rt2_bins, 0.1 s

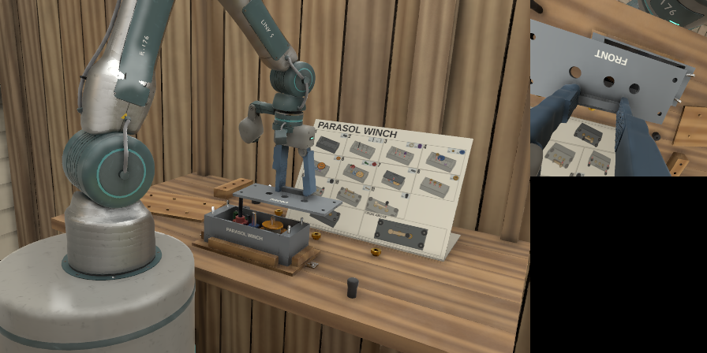R 440 -42 149, 0 5 -100, -23 97 5, 59. Base. Camera -350 -740 465, 70 67 -27, 70 -72 4

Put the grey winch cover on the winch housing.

0 125 132 127 128 128 128 129 128 128 128
